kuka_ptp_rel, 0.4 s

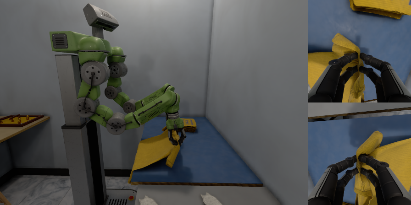R joints -8 -20 62 78 122 143 -50, 481 -149 138, 16 0 -99, -99 0 -16, 0, tips 18 -9 146, 18 3 144, -18 7 147, -18 -9 147. L joints -10 -16 55 83 118 148 -52, 480 136 137, 16 0 -99, 99 0 16, 0, tips 18 6 146, 18 -8 146, -18 -6 147, -18 6 143. Torso joints 719. Base. Camera 380 -940 563, -3 97 -24, 100 3 -1

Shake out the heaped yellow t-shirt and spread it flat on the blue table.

R: PTP_REL {A1 0.99, A2 11.39, A3 -7.01, A4 -10.39, A5 3.13, A6 -2.97, A7 1.55}
L: PTP_REL {A1 1.37, A2 11.13, A3 -7.51, A4 -9.70, A5 4.19, A6 -3.61, A7 2.09}
